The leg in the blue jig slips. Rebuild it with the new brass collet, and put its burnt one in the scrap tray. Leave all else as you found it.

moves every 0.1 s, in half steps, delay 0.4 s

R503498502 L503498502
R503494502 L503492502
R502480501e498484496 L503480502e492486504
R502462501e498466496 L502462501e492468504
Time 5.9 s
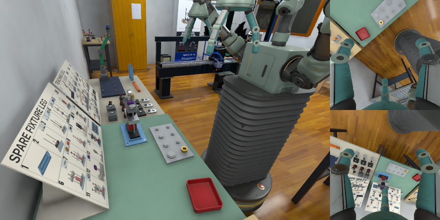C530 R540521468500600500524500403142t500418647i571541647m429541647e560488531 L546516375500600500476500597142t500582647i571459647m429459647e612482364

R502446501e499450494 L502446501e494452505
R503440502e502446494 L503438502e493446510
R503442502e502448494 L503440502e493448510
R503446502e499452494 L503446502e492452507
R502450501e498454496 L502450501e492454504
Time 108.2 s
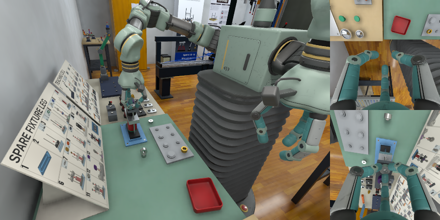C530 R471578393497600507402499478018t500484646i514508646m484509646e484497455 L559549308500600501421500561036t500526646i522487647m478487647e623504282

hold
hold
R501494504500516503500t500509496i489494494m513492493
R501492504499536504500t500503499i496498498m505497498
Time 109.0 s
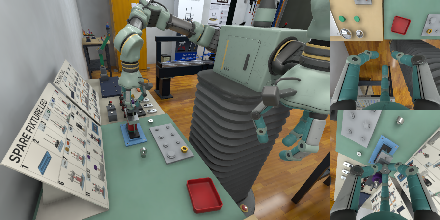C530 R471578393497600507405499468019t500484646i515508646m484510646e484496455 L559549308500600501421500561036t500526646i522487647m478487647e623504282

R501488501496636510500t500498500i502501500m499501500
R503494503496636510500t500498500
R503498503496638510500t500498500i502501501
R501498504496638510500
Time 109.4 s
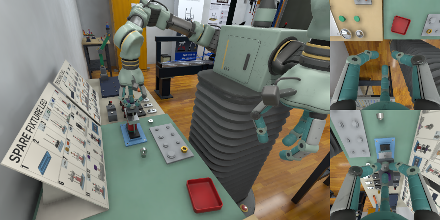C530 R471575393497600507408494539023t500481646i516510646m482510646e484496456 L559549309500600501421500561036t500526646i522487647m478487647e623504282

R503498503496638510500m499500500
R501498501496636510500t500499500i501500500
R501498501494636511500
R500498503496636513500
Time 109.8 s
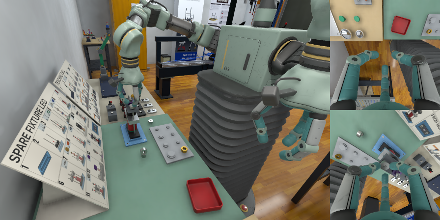C530 R471574393497600508470492595026t500479646i518511646m482511646e484497456 L559549308500600501421500561036t500526646i522487647m478487647e623504282

R501498504497638511500
R503498503496638510500
R503498503496638510500
R503498503496636510500
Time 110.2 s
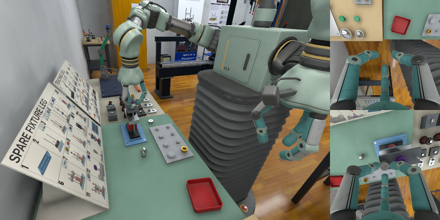C530 R471574393497600507552496585028t500478646i519511646m481511646e483498457 L559549308500600501421500561036t500526646i522487647m478487647e623504282

R500498503496636510500
R500498503496636510500
R501498504496638510500
R503498503496638510500
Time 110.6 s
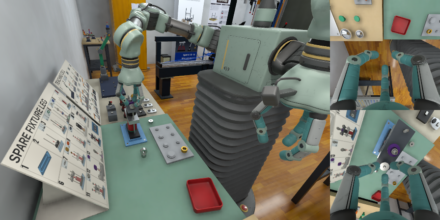C530 R471574393497600508599502516028t500478646i519511646m481511646e482501457 L559549308500600501421500561036t500526646i522487647m478487647e623504282

R503502503496638510500
R501508501496636510500
R500516503496636510500
R500516503496630510500
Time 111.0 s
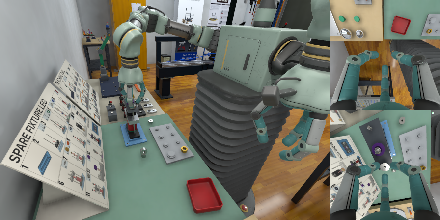C530 R471575393497600507576507436028t500478646i519511646m481511646e481503458 L559549308500600501421500561036t500526646i522487647m478487647e623504282

R501512504497590508500
R503504503499544504500
hold
R501496501500502500500
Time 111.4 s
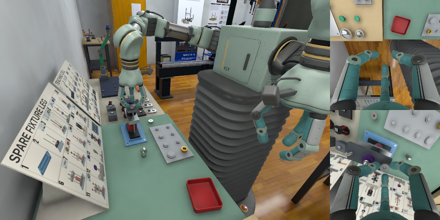C530 R471577393497600507503507400028t500478646i519511646m481511646e480508458 L559549308500600501421500561036t500526646i522487647m478487647e623504282

hold
Rt500503500i497498500m503498500
R501498504t500504500i496498500m504498500
Ri496498500m504498500
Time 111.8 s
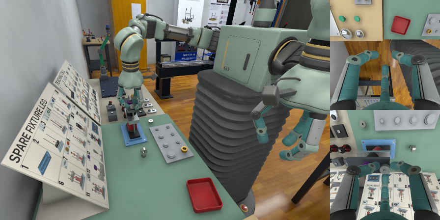C530 R471578393497600507483507402028t500478646i519511646m481511646e480510458 L559549308500600501421500561036t500526646i522487647m478487647e623504282

Ri496498500m500501500
Rt500503499i496497498m505497498
Rt500506497i492495495m510494495
R501498501500492500500t500509496i489493493m513491493
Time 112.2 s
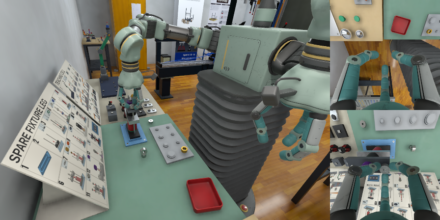C530 R471578393497600508483507402022t500481646i516509647m483510647e480510458 L559549308500600501421500561036t500526646i522487647m478487647e623504282

R503498503500454497500t500508496
R503496503502412493500i490494495m512493494
R501496504503382492500
R503496503504372490500
R501496501504370490500t500509496i489493494m514493493
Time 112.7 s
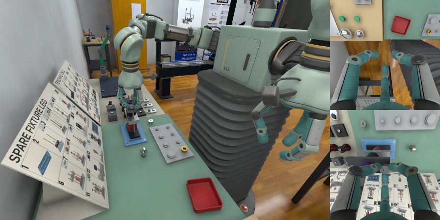C530 R471578393497600507491507401019t500482646i514508646m483508646e480509458 L559549308500600501421500561036t500526646i522487647m478487647e623504282

R501498501504370490500t500510495i487492492m516492491
R501496501504370490500t500512494i486491491m518492490
R503496503503370492500m517492491
R503496503503370492500
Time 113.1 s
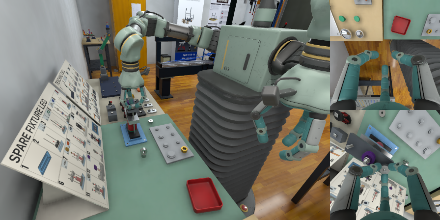C530 R471578393497600507562508422019t500482646i514509646m484508646e481506458 L559549308500600501421500561036t500526646i522487647m478487647e623504282

R503496503504370490500i485491491
R503496503504370490500
R501496501504370490500
R503496503504370490500
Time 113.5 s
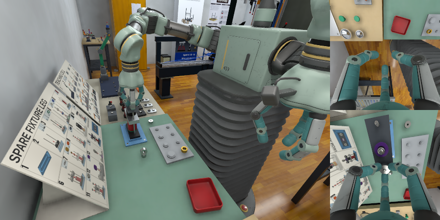C530 R471578393497600507600504492018t500482645i514508646m485508645e481503457 L559549308500600501421500561036t500526646i522487647m478487647e623504282

R503496503504370490500
R503496503504370490500
R501496501504370490500
R503496503503370492500
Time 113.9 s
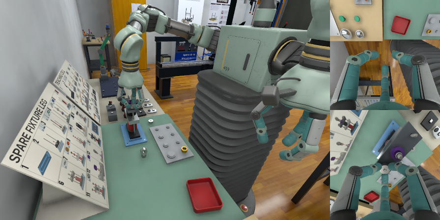C530 R471578393497600507575498566018t500483645i515509646m485509645e482501457 L559549308500600501421500561036t500526646i522487647m478487647e623504282

R503496503503370492500
R503496503504370490500
R503496503504370490500t500510496i484489490
R503496503504370490500
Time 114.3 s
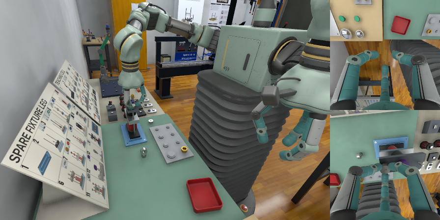C530 R471578393497600507503493600018t500483645i515509646m485509646e483499456 L559549308500600501421500561036t500526646i522487647m478487647e623504282

R503496503504370490500
R503496503504370490500
R503496503504370490500
R503496503503370492500
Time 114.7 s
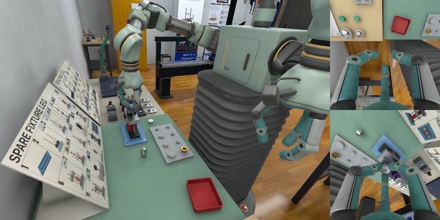C530 R471578393497600507430493571018t500484645i515509646m484509646e483498455 L559549308500600501421500561036t500526646i522487647m478487647e623504282

R503496503503376492500
R500496503503414494500
hold
Rt500508496i487491492m515493492
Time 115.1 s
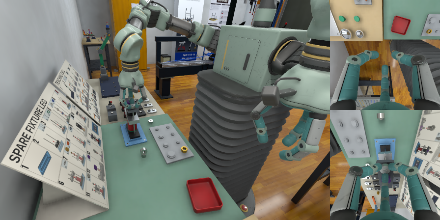C530 R471578393497600507400497497018t500483645i514509646m484509646e484496455 L559549308500600501421500561036t500526646i522487647m478487647e623504282

R503496503500498500500t500506497i490493494m512494494
hold
hold
hold
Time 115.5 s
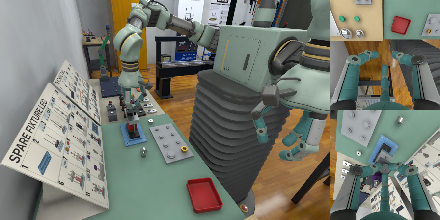C530 R471578393497600507408500461019t500483645i514509646m484509646e484496455 L559549308500600501421500561036t500526646i522487647m478487647e623504282

hold
R503496503499516501500t500503499i495496498m506497497
R503494503499536504500t500501500i499500500m501500500
R503488503497574506500t500499500i501501500m499501500
R503484503497606508500t500498500m499500500
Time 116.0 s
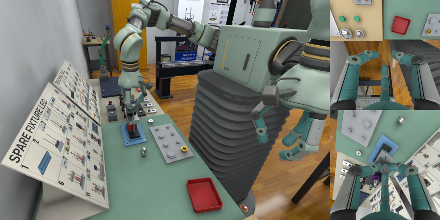C530 R471578393497600507408500460019t500482645i514509646m484509646e484496455 L559549308500600501421500561036t500526646i522487647m478487647e623504282

R500482503496630510500i500500499
R501484504496636510500t500500499
R500488503496638510500t500499500i502501500m499501500
R503492503496636510500t500499501
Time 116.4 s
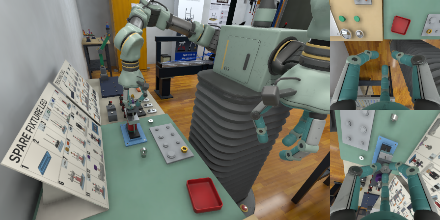C530 R471576393497600507400497498022t500481646i516510646m483510646e484496455 L559549308500600501421500561036t500526646i522487647m478487647e623504282

R503496503496638510500t500498501i502501501m499501500
R503498503496636510500i502501501m499500500
R500498503496638510500m499500500
R500498503496638510500
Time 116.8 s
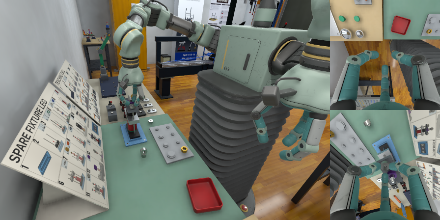C530 R471574393497600507433493574024t500480646i517510646m482511647e484496456 L559549308500600501421500561036t500526646i522487647m478487647e623504282

R501498504496638510500
R503498503496636510500
R503498503497636511500
R503498503496636510500
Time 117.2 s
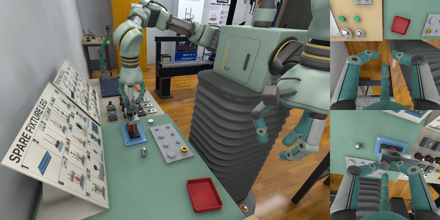C530 R471574393497600507513493599027t500479646i519511647m481511647e483497456 L559549308500600501421500561036t500526646i522487647m478487647e623504282

R501498504496638510500
R500498503496638510500
R501498501496638510500
R501498501497636511500
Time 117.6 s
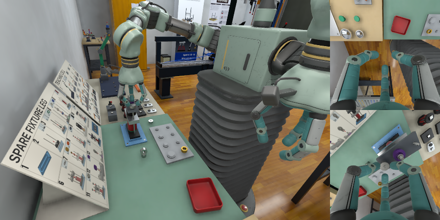C530 R471574393497600507583498556027t500479646i519511647m481511647e483499457 L559549308500600501421500561036t500526646i522487647m478487647e623504282

R503498503496636510500
R503498503496636510500
R501504504496638510500
R500508503496638510500
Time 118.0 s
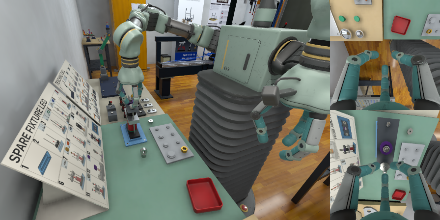C530 R471574393497600507596505474027t500479646i519511647m481511647e482501457 L559549308500600501421500561036t500526646i522487647m478487647e623504282

R500514503496638510500
R500514503496630510500e496522499
R501510504498590507500e497516497
R503504503499544504500e499508496
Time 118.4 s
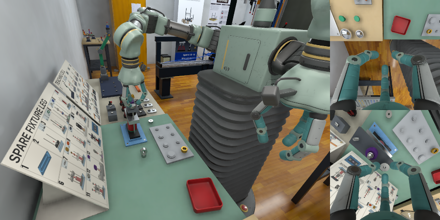C530 R471575393497600507543508410027t500479646i519511647m481511647e481505458 L559549308500600501421500561036t500526646i522487647m478487647e623504282

hold
hold
hold
Rt500503501i497498500m504498500
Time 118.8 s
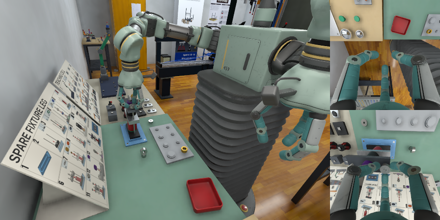C530 R471578393497600508483507402027t500479646i519511647m481511647e480508458 L559549308500600501421500561036t500526646i522487647m478487647e623504282

Rt500504501i496497500
Rt500504500i496497500m504498500
Rt500502499i497498499m503498499
Rt500505497i493496496m508495496
Rt500509495i489494493m512493493
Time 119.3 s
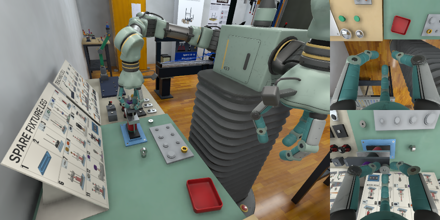C530 R471578393497600507483507402023t500481647i517510647m483510647e480508458 L559549308500600501421500561036t500526646i522487647m478487647e623504282

R501498504500492500500i489494494m513492493
R501496504501456496500
R501496504502412493500m512493494
R500496503503382492500
R501496504503372492500
R501496501504370490500t500510495i488492493m514492492
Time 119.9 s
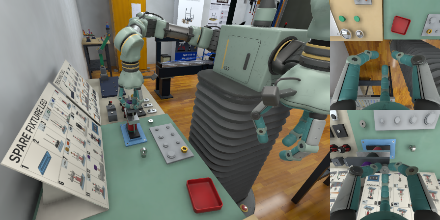C530 R471578393497600507486507401019t500483646i515509646m484509646e480508458 L559549308500600501421500561036t500526646i522487647m478487647e623504282

R501496501504370490500t500511495i487491492m515492491
R501496501504370490500t500512494i485490491m517491490
R503496503503370492500i485491491m516491491
R503496503503370492500m515491492
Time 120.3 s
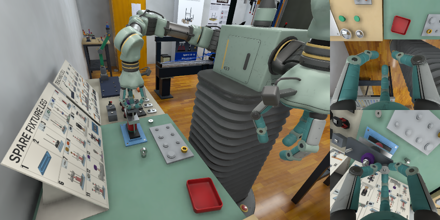C530 R471578393497600507554508416019t500483646i514509646m484509646e481505458 L559549308500600501421500561036t500526646i522487647m478487647e623504282

R503496503504370490500
R501496501504370490500
R501496501504370490500
R503496503503370492500
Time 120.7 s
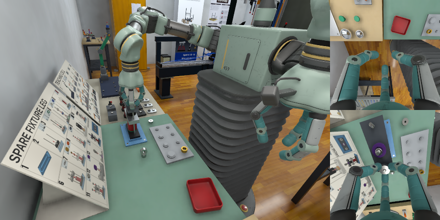C530 R471578393497600507598504481018t500483646i515508646m485509645e482502457 L559549308500600501421500561036t500526646i522487647m478487647e623504282

R504494501503370492500
R504494501504370490500
R503496503504370490500
R503496503504370490500
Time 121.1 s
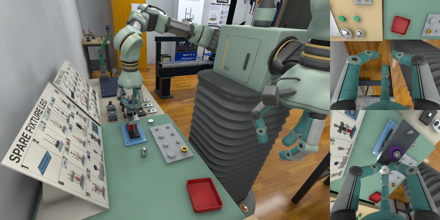C530 R471578393497600507581498558018t500483645i515508646m485509645e482500456 L559549308500600501421500561036t500526646i522487647m478487647e623504282

R503496503503370492500t500511495i484490490m515489491
R503496503503370492500
R503496503504370490500
R503494503504370490500
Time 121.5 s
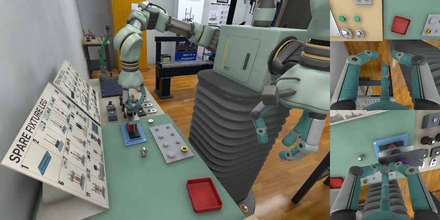C530 R471578393497600507514493599018t500484645i515509646m485510646e483498456 L559549308500600501421500561036t500526646i522487647m478487647e623504282

R503494503506370492500
R503494503503370492500
R503494503503370492500
R501496504504370490500
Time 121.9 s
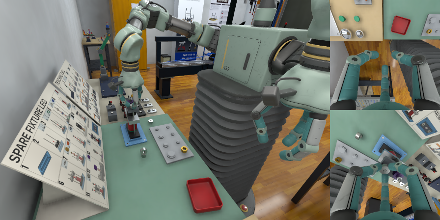C530 R471578393497600507437493578018t500483645i515509646m485509646e483497455 L559549308500600501421500561036t500526646i522487647m478487647e623504282

R501496504503376492500
R500492503503414494500
R501490504
hold
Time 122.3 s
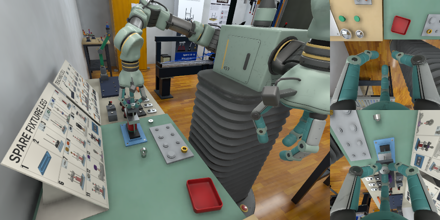C530 R471577393497600507400496508018t500483645i514509645m484509646e484496455 L559549308500600501421500561036t500526646i522487647m478487647e623504282

R503494503500498500500t500507498i490494495m512493494
hold
Rt500509496i489493493m513492492
Rt500508497i490494495m511493494
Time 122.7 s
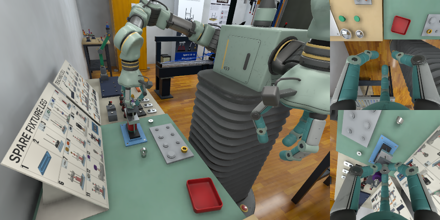C530 R471576393497600507408500461018t500483645i514508645m484509646e484495455 L559549308500600501421500561036t500526646i522487647m478487647e623504282

Rt500508496
hold
hold
R501476504494500497500
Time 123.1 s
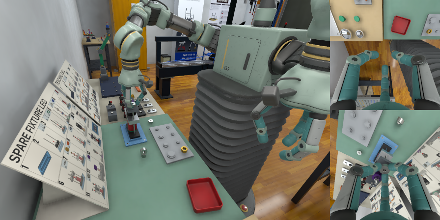C530 R471576393497600507408500460019t500482646i514508645m485509646e484495455 L559549308500600501421500561036t500526646i522487647m478487647e623504282

R503452506489504494500
R507432513487516496500
R515434524489536497500
R529462539494568500500
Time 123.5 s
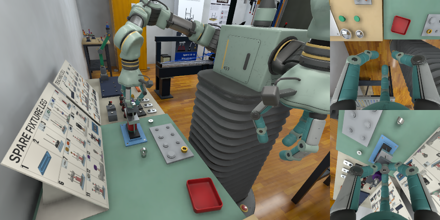C530 R471576393497600507408500460019t500482646i515509646m485509646e484494455 L559549308500600501421500561036t500526646i522487647m478487647e623504282

R540496553497598500500i490493494m511492493
R548524562500616500500t500509496i489493494m512492493
R550532563499622499500t500511495i487492493m514491492
R551534565500622497500t500513494i485491491m515490491
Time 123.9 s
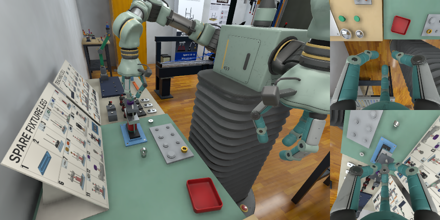C530 R473566395500600500404500474019t500482646i515508646m485509646e485489464 L559549308500600501421500561036t500526646i522487647m478487647e623504282

R551534565500622497500e490536556
R551534565501624499500e490544556
R551538565500626500500i486492492
R552544566500628500500e492560555
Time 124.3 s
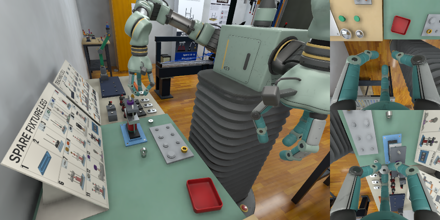C530 R481569405500600500409500542018t500482646i515508645m485508646e484492475 L559549308500600501421500561036t500526646i522487647m478487647e623504282

R552556566500628500500e490580556
R551570565501624499500
R545586559501614499500
R537598550500596500500
